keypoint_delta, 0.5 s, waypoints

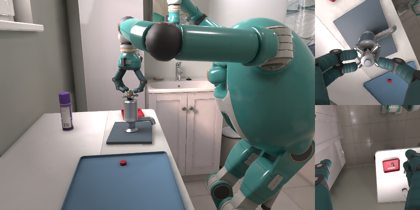R 82 45 1286, 0 100 0, 9 0 -100, 126, tips 0 -75 146, 12 74 147, -12 74 147. L -103 210 903, -1 100 0, 87 1 -49, 31, tips 0 25 129, 12 -24 131, -12 -23 131. Base. Camera 374, 0 28 96, 100 0 0

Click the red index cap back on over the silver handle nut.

R500500500 L500481496505500499496500500t500500500i500499499m500500500
